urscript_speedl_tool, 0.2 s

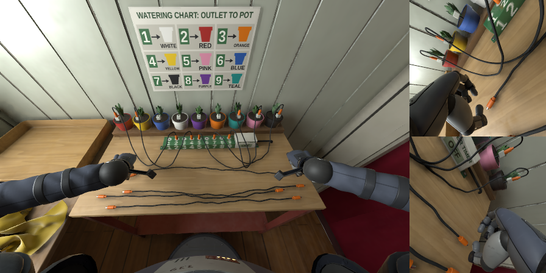R 397 542 303, 43 90 3, -4 -2 100, 10, tips 18 29 106, 18 65 108, 7 44 74, -9 40 65, -21 39 59. L -329 544 287, -38 92 -2, 9 2 -100, 10, tips 18 -29 106, 18 -65 108, 6 -43 74, -10 -40 66, -22 -39 59. Base. Head 0 48. Camera 592, 0 74 67, 100 0 0

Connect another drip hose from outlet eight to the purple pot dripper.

speedl(in_tool([0.015, -0.005, 0.088, -0.01, -0.50, -0.01]), a=5) # right
rq_move(229) # right
set_thumb([0.000, 0.000, 0.000]) # right
set_index([0.000, 0.000, 0.000]) # right
set_middle([0.000, 0.000, 0.000]) # right
set_ring([0.000, 0.000, 0.000]) # right
set_little([0.000, 0.000, 0.000]) # right
speedl(in_tool([0.013, 0.000, 0.085, -0.21, -0.26, -0.45]), a=5) # left
rq_move(228) # left
set_thumb([0.000, 0.000, 0.000]) # left
set_index([0.000, 0.000, 0.000]) # left
set_middle([0.000, 0.000, 0.000]) # left
set_ring([0.000, 0.000, 0.000]) # left
set_little([0.000, 0.000, 0.000]) # left
set_base([0.000, 0.000, 0.00])
set_head([0.00, 0.00])
